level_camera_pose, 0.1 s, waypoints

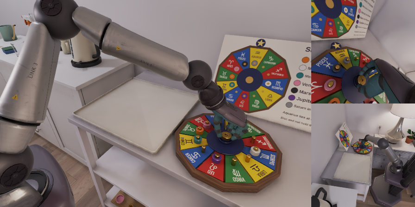R 213 403 429, 0 100 0, 99 0 -10, 23, tips 14 28 124, 24 65 125, 5 66 126, -10 43 56, -22 42 50. Base. Camera 462, -1 55 84, 100 3 0
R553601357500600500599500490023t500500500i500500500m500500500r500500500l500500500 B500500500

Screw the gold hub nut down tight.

R553601357500600500597500474009t507520493i498491497m500487495r501499500l501499500
